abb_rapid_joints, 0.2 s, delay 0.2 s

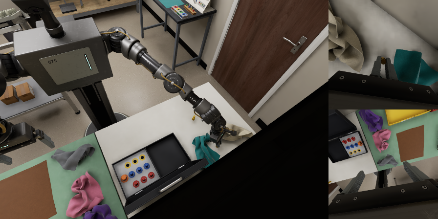R joints 143 8 -132 79 -73 57 148, 547 -176 1303, 0 0 -100, 0 -100 0, 110. L joints 79 31 -127 16 -41 26 124, 705 605 881, 35 16 -92, 42 -91 0, 13. Torso joints 789. Base. Camera 880 98 1835, -47 28 -84, 45 89 5
T_ROB_R: MoveAbsJ [143.2,8.4,-132.3,78.8,-73.3,57.0,148.4], vmax, fine, tool0;
T_ROB_R: g_MoveTo 110.0;
T_ROB_L: MoveAbsJ [78.8,30.6,-126.6,15.5,-41.4,25.8,123.7], vmax, fine, tool0;
T_ROB_L: g_MoveTo 13.0;
Set_torso [789.3];
Set_base [0.0,0.0,0.0];

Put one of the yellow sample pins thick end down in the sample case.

T_ROB_R: MoveAbsJ [143.3,8.5,-132.2,79.0,-73.3,56.9,148.5], vmax, fine, tool0;
T_ROB_L: MoveAbsJ [82.5,34.0,-119.0,21.7,-47.4,18.5,118.0], vmax, fine, tool0;
T_ROB_L: g_MoveTo 10.2;
